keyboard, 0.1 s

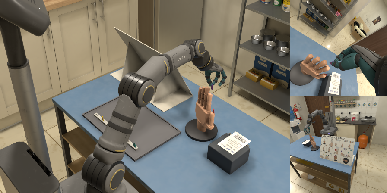R 256 843 1218, 0 100 0, 92 0 40, 10, tips 18 35 104, 18 46 103, 4 68 106. Base. Camera 1111, 0 59 80, 100 0 0

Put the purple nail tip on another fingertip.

> d1 f4 s1 k1 q2 j1 x10
